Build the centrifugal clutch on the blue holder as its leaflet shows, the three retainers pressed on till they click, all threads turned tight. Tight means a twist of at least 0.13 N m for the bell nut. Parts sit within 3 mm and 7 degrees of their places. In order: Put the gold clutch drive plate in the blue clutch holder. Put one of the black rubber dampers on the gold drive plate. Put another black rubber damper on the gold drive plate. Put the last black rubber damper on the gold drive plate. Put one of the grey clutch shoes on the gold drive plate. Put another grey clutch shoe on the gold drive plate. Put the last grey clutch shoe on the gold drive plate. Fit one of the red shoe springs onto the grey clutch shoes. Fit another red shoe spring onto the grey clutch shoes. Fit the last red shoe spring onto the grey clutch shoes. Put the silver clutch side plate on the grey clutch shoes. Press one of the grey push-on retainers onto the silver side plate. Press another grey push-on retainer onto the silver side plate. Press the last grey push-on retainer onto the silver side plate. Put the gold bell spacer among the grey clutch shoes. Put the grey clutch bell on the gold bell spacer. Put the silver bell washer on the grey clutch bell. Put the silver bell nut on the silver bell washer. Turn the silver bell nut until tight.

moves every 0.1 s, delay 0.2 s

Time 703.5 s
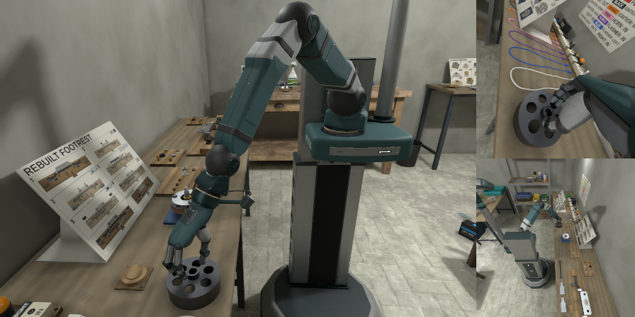C523 R472613365500600500425501434035t515522624i523572626m506573626e534494425

R500503500
R500501500500500500500
hold
hold
Rt500512500i500488500m500488500
Rt500506499i500496499m500497499
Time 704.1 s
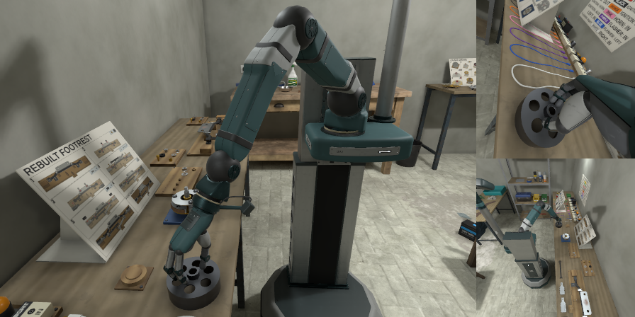C523 R472615365500600500425500434035t515522624i523572626m506573626e534495425

Rt500504500i500495499m500496499
Rt500501499i500497499m500498499
Rt501511498i500492499m500492499
Rt502521494i499488497m500489497
Rt502526491i498486496m500488495
hold
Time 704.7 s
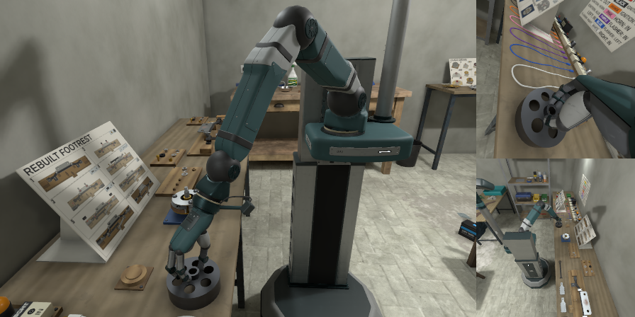C523 R472615365500600500425500434021t515528624i524564625m506564625e534495425

Rm499488495
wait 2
R498489508500501500500
R496478517500503500500
R494467527500505500500
R494461535500506500500
R493459539500507500500
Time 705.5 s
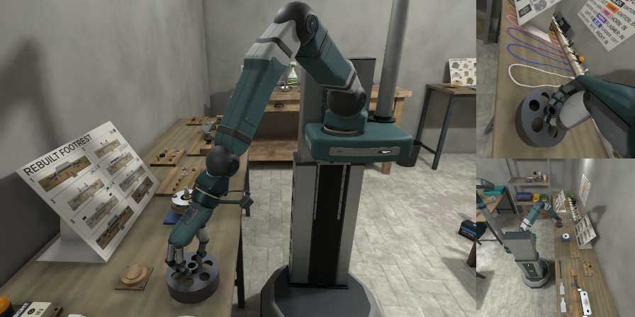C523 R471610370500600500423500436019t515530624i524563626m506564625e536489430

R492461541500507500500
R491467544500508500500
R489474548500509500500
R489483551501510500500
R488491554501510500500i498486495
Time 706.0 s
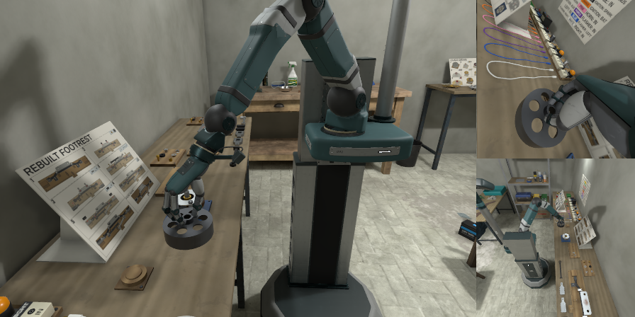C523 R466591391499600499415499447019t515530624i524563626m506564625e543476445

R488496555501511500500
R488498556500511500500
R489498556501511500500
R489498555501511500500
R490499548500510500500
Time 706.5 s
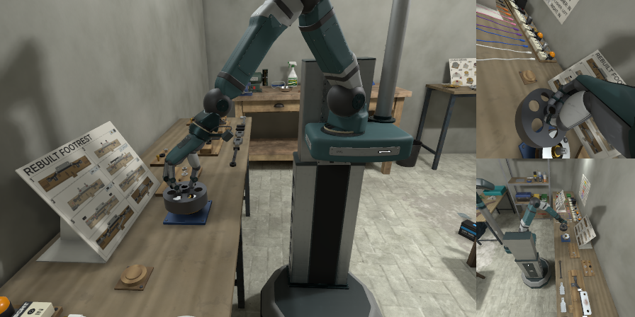C523 R461588416500600499407499463018t515530624i525563625m506564625e544473454

R491499539500508500500
R494500528501506500500
R497501518
R499501509
R499500504500501500500
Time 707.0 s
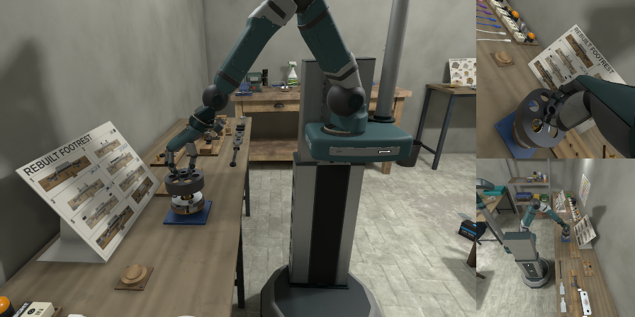C523 R456589439500600500402500479018t515530624i525563625m506564625e543472461

hold
hold
hold
hold
hold
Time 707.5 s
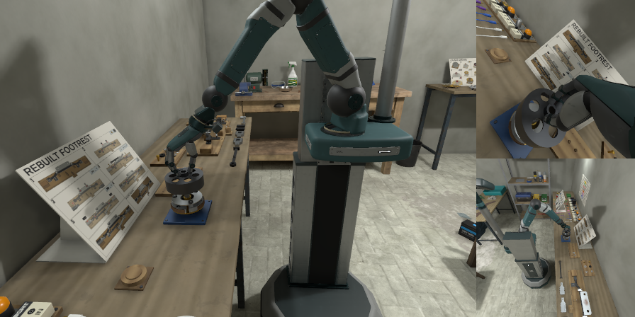C523 R456589440500600500402500480018t515530624i525563625m506564625e542472462

R501498500500500501500
R501500500499501501500
R501504501
R501509501
R500514500
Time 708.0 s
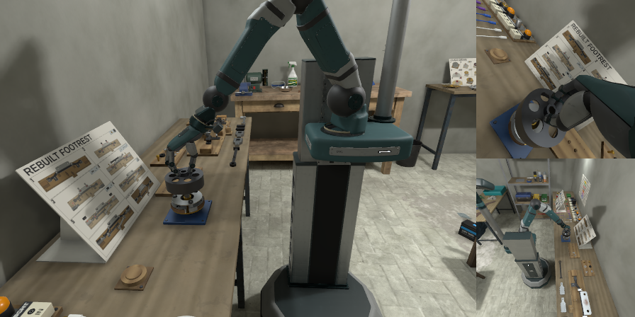C523 R456590440499600499402499481018t515530624i525563625m506564625e542472462

R500518500t504524492i497485495
R500520500
R500519500
R500516500
R501513500
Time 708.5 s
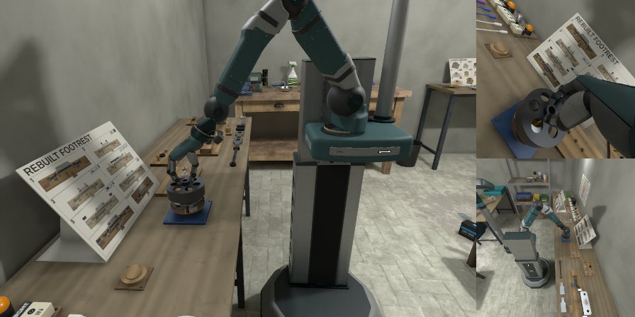C523 R456599440499600499402499481018t516529624i525563625m506563625e535477460

R501510500
R501506500
R500502500
hold
hold
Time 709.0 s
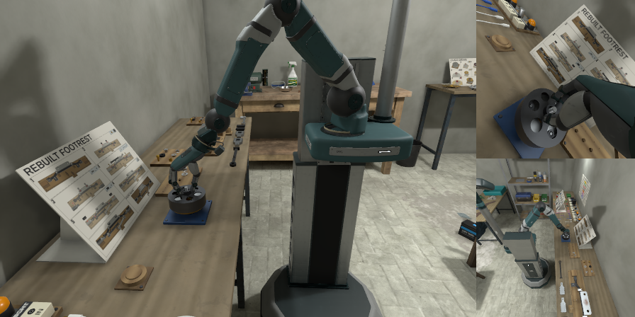C523 R456606440499600499402499481018t516529624i525562625m506563625e532480460

hold
Rt502525491
R500500500t501519494i497489496m500492497
Rt500507498i499496499m500497499
Rt500499500i500501500m500501500
Rt500497500i501503500m500503500
Rt500495500i500505500m500505500
Rt500494500i500509500m500508500
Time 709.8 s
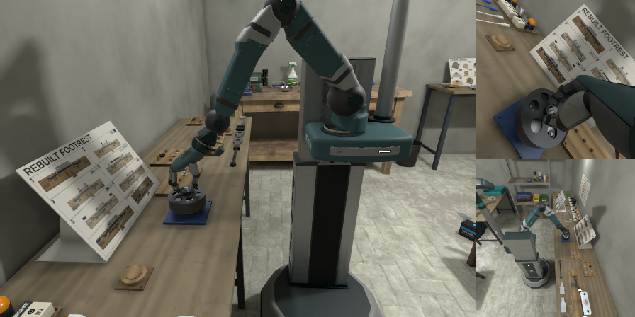C523 R456606440499600499402499481023t516527624i524564626m506565625e531480460

Ri499506500m501506500
Rt499498500m501503500
Rt499500500
hold
Rt500501500
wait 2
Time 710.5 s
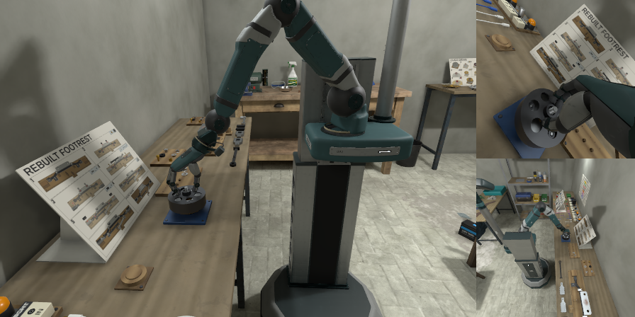C523 R456606440499600499402499481034t515522624i524572626m507571625e531480460

R501489500
R501480500
R501485500
R500495500
hold
hold
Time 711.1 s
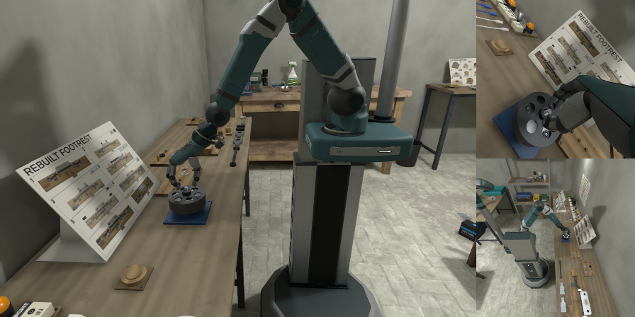C523 R456600440499600499402499481034t515522624i524572626m507571625e535477460

hold
Rt500496501i500505501m500496498
Rt500486502i498516502m499483487
Rt500475500i494526500m499474469
Rt500471498i494526498m499477460
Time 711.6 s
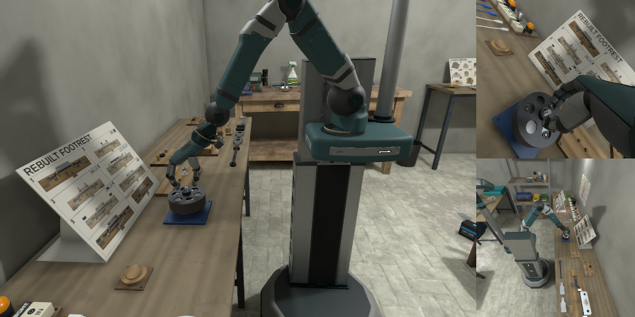C523 R456601440499600499402499481039t515518625i523578627m506565622e535477460

Rt500478497i494519496m501489468
Rm501498480
Rm501500491
Rm500500495
R500500502t500505501i499493501
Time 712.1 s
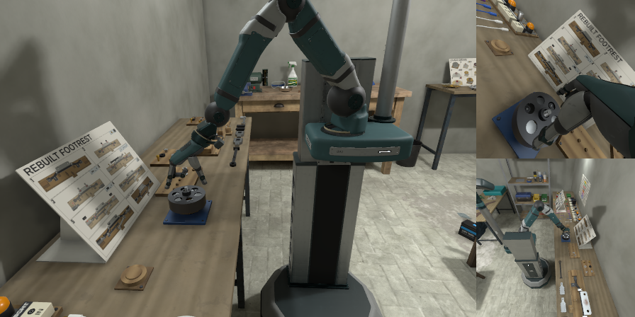C523 R456600440499600499402499481070t515488623i516604624m506544577e535477460

R497500513500503500500t500511501i499487501
R494499526500506500500t500514501m500500499
R491499539500508500500t500512498
R489500548500510500500t500511492i500493490
R488500553500511500500t500512484i500490484
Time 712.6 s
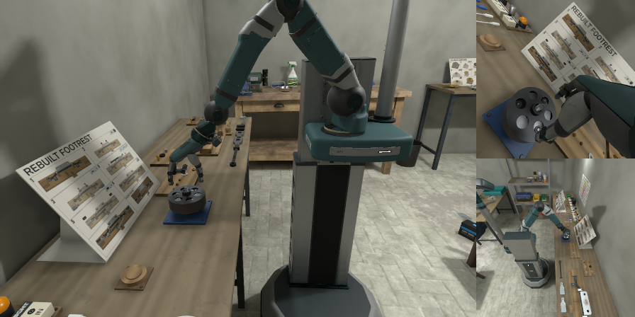C523 R454600450499600499401499488050t515502624i515590626m506544574e534477464

R488500554500511500500t501510484i501489483
R489502554501510500500t501511489i502491490
R489505553501510500500t499503498i500498499
R489512552500510500500t500509498i501493498m500500498
R490520550500509500500t500503499i500496498m500500499
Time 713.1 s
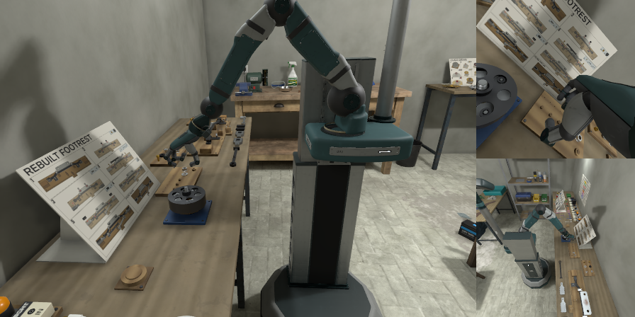C523 R447601477499600499400499508026t516518607i516575608m506544574e531480475

R490526547501508500500t501511496i502488495m500500498
R491529543501507500500t500500499i500497499m500500501
R493527537501506500500t501506498i501493498m500500498
R495523530500505500500t500495501i499506502m500500502
R497516521500504500500
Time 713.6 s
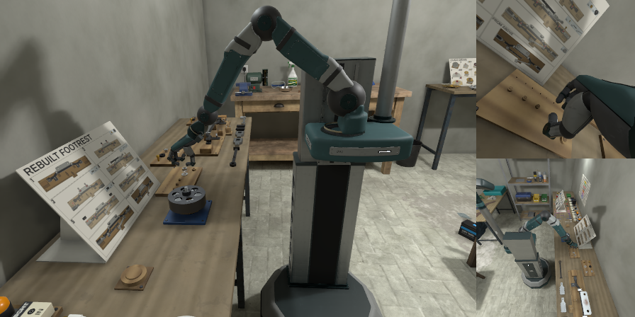C523 R442613498500600500402500522015t516525605i518567606m506543573e523488483

R498510513
R499504507
hold
hold
hold
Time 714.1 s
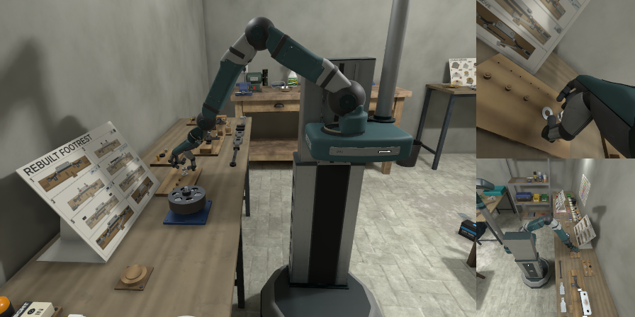C523 R440619506500600500403500526022t516521606i517573607m506544574e519495489

hold
R501505500
R501510500
R501512500
R500511500
R500510500
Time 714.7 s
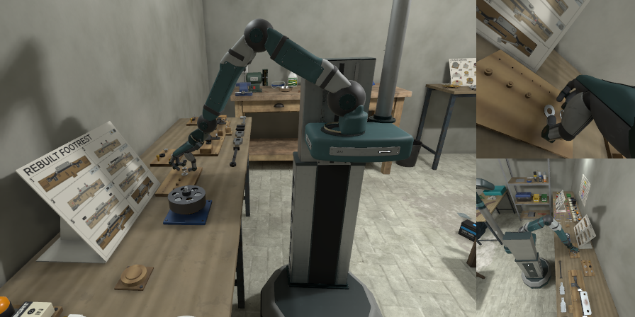C523 R441623506500600500403500526022t516521606i517573607m506544574e517497489

R500507500
R500504500
hold
R500501499500500500500
Ri500500501
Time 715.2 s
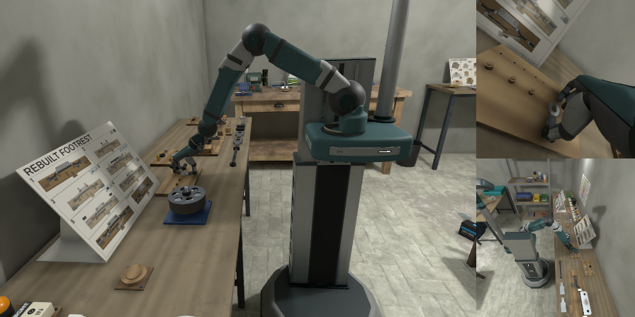C523 R440626506500600500403500526021t516521606i517572607m506544574e516499490

Rt501506500i500495501
Rt501512500i501489501
R501502500i501489501
Rt500499500i500500499
Rt500500499i500499499m500500497
hold
Rt500501500i500498500m500500497
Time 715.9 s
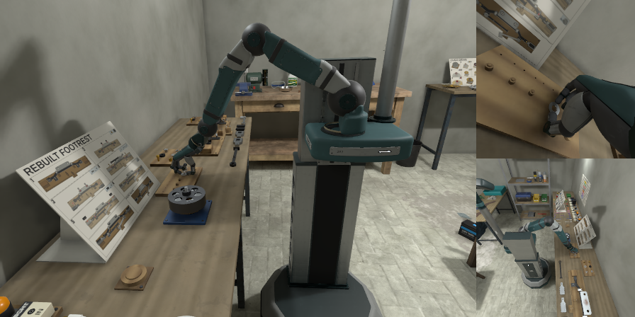C523 R440626506500600500403500526011t517528606i517566607m506544574e516499489

Rt500502500i500497500m500500497
Rm500500497
Rt501503499m500500497
Ri501497499m500500497
R501500499m500500497
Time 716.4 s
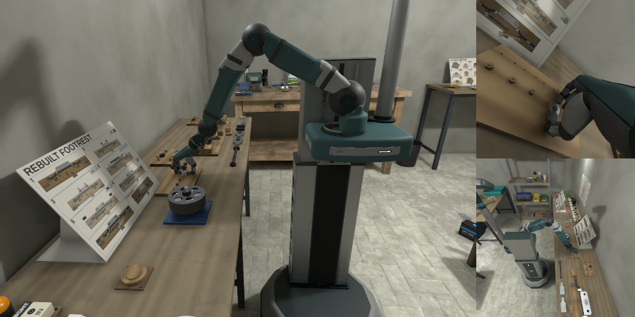C523 R441626506500600500403500526011t517528606i518565607m506544570e516499489

R502492493500499500500
R503481486500498500500m500501498
R505470478500496500500t500503499i500496499m500501498
R506466471500494500500
R507465466500494500500
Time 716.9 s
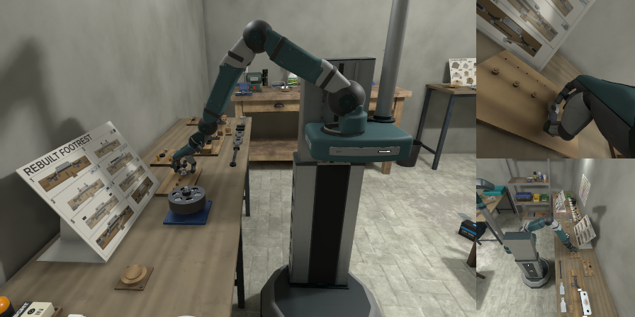C523 R442620502500600500403500524010t518529606i518565607m506544565e519493486

R507466464500494500500
R508469462500493499500
R509475458500492499500
R509484454500491499500
R509492451500490500500
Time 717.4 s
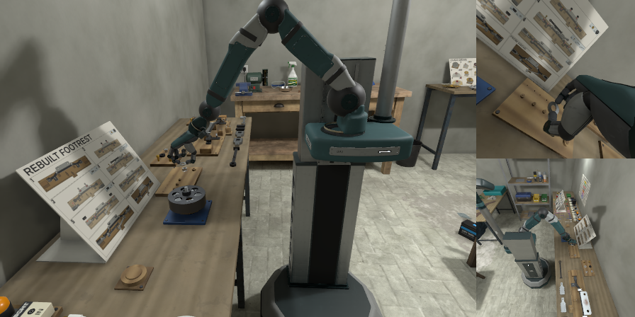C523 R446603484499600500401499512011t518529606i518565607m506545564e530480476

R510497450500490500500
R510499450499490500500
R510501449499490500500
R510502450500490499500
R509503457500491499500
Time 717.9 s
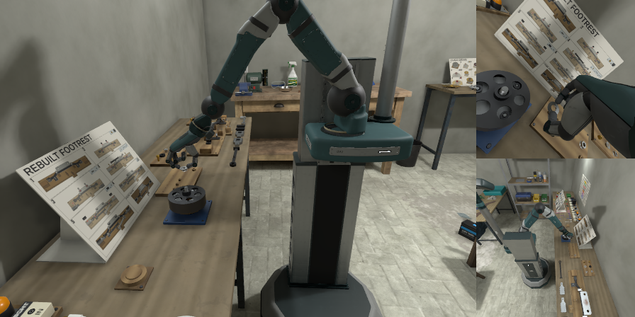C523 R451599459499600500400499493011t518529606i518565607m506545564e534477467

R507506466499493500500
R505509478499496500500
R502509487
R501506494500499500500
hold
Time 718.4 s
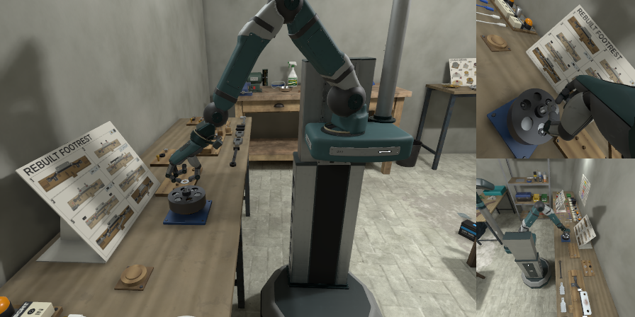C523 R455603442500600500402500481011t518529606i518565607m506545564e533479460

hold
hold
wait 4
R500501500
R500502500
R500503500
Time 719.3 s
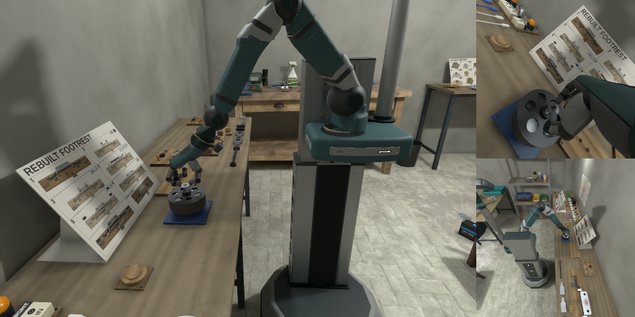C523 R455604441500600500402500480011t518529606i518565607m506545564e533479460

R500504500
R500503500
R500503500
R500503500
hold
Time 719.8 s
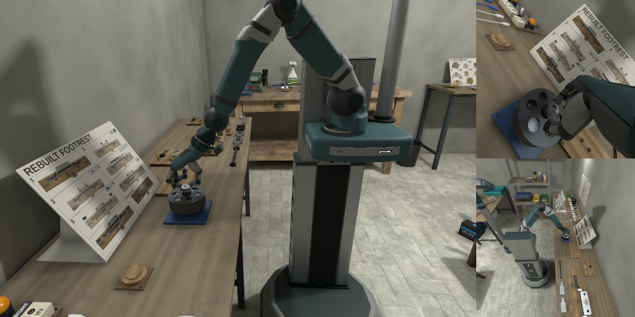C523 R455605441500600500402500480011t518529606i518565607m506545564e532480460

hold
R500500500
hold
Rt499502499i500498499m500500501
R500501500m500499502
R500503500m500499503
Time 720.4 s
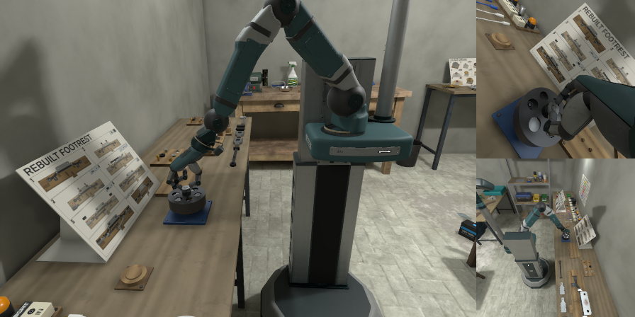C523 R455606441500600500402500480010t517529606i518564607m506545564e531480460

R500504500
R500504500
hold
hold
hold
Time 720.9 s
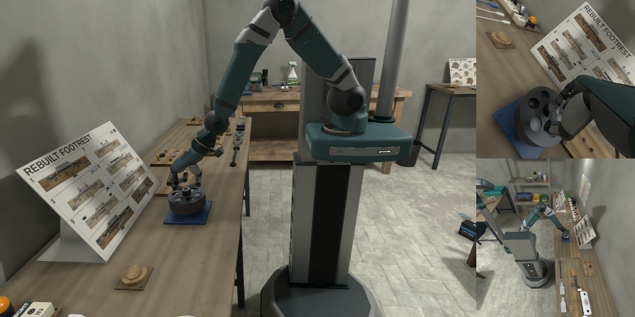C523 R456608441500600500402500480009t517529606i518564607m506544567e530481460

Rt500501500i500498500
Rt500499500i500499500
Rt500498500i500502500
Rt499496500i499505500
Rt499493502i499507500m500500502
Rt500495500m500500504
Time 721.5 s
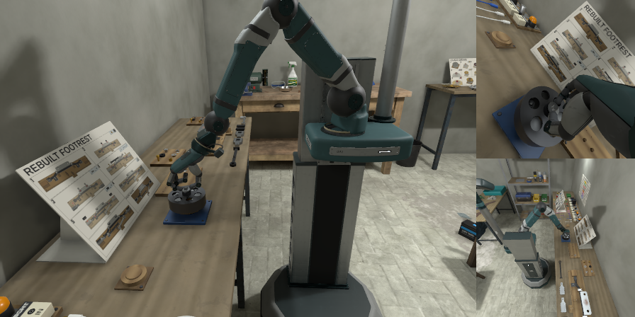C523 R456608441500600500402500480011t517528606i518565608m506544567e530481460

Rm500500505
Rm500500504
Rm500500503
hold
hold
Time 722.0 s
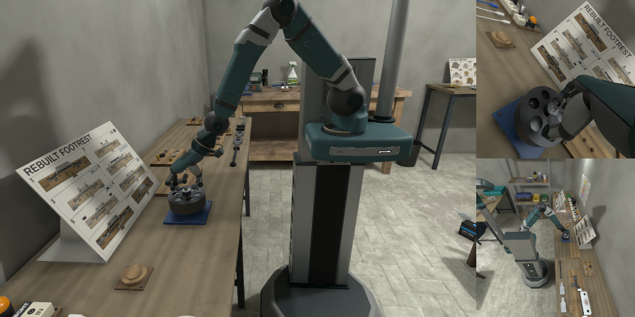C523 R456608441500600500402500480020t517522606i517571608m506543573e530481460

R500493500
R500486500
R500488500
hold
R500500500
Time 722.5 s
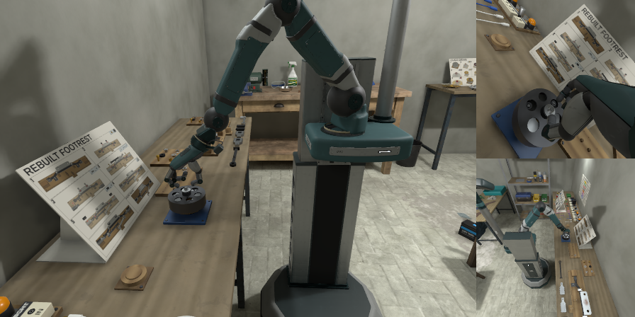C523 R456604441500600500402500480020t517522606i517571608m506543574e533479460

hold
hold
Rt500498504i499504506
Rt501489513i498514514
Rt500477517i498526516
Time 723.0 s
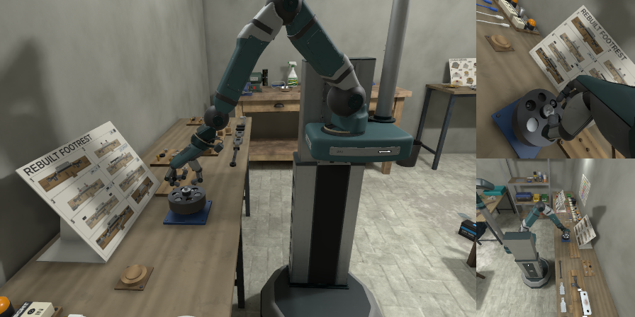C523 R456604441500600500402500480021t517522607i516572609m506543574e533479460

Rt499470512i500528509
Rt499476504
Rt499487500i501508499
Rt499495499
Rt499498500
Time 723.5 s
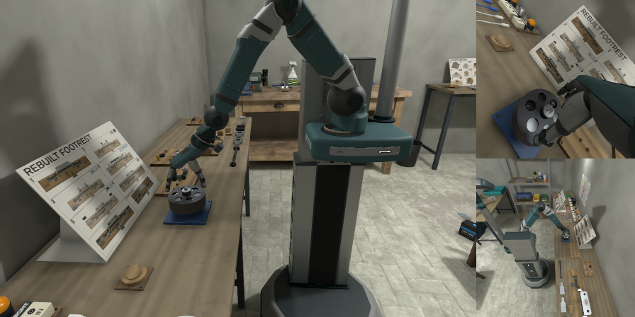C523 R456604441500600500402500480071t516489623i515605624m506543574e533479460

hold
R499500503500501500500t500513502i500493502
R497500514500503500500t500517502i500489502
R494500527500506500500t500515501i500487501
R492500539500509500500t500510500i500488500
R491500546500510500500t500509499i500490499
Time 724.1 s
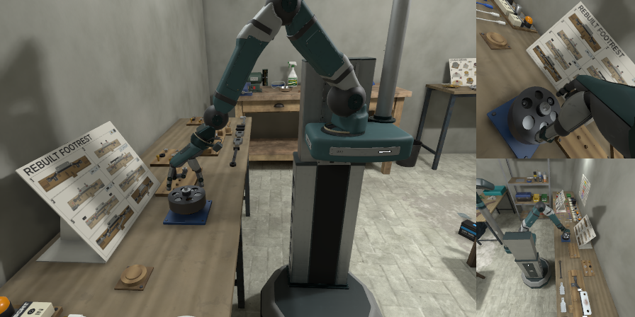C523 R454604447500600500401500485051t515503625i515595626m506543574e532479462

R490500549500510500500t500512500i500488500
R490500550500510500500t500512500i500488500
R490500550500510500500t500511500i500487500
R490500550500510500500t500509500i500489500
R490501550500510500500t500503499i500494499
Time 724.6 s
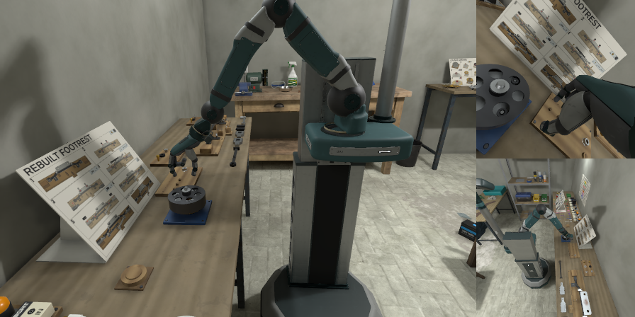C523 R449604471500600500400500504027t515518625i515577625m506543574e530480472

R490504551501509500500t500498500i500499500
R491509550501509500500t500504499i500495499
R491512549500509501500t501519495i502481495m500500498
R491515547500508501500t500501500i500500501m500500501
R492516544501507500500t501512498i501490498m500500499
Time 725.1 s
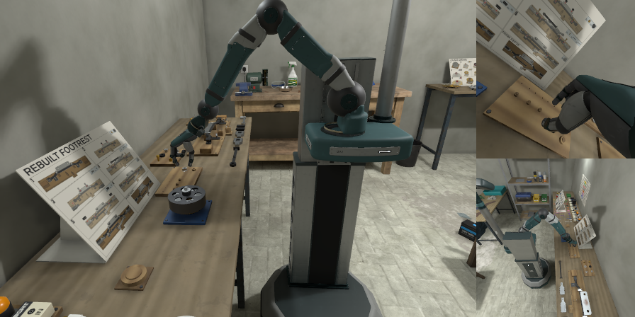C523 R443607497500600499402500521013t515527623i516565624m506543573e526486483

R493515539501506500500t499492502i498509502m500500502
R495512531500505500500i499506501m500500501
R497508521500504501500i499508502
R498504513
R500502507
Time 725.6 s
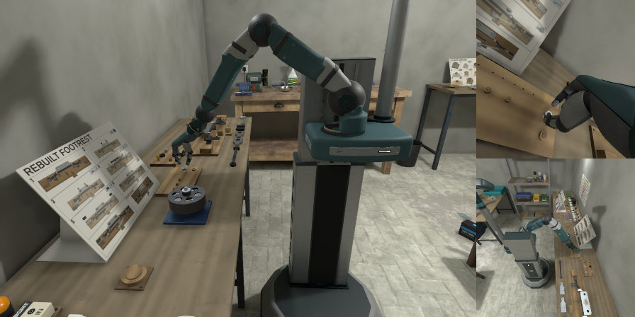C523 R439614515500600500405500532015t515526624i515568625m506543574e521493492

hold
R501500501500500500500
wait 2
R500504499
R500508498
R500511498
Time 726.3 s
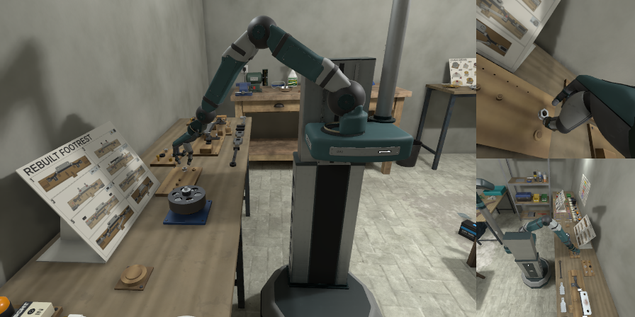C523 R439615516500600500405500532017t515524624i515569626m506543574e520494493

R500511499
R501509499
R501506500
R500504500
hold
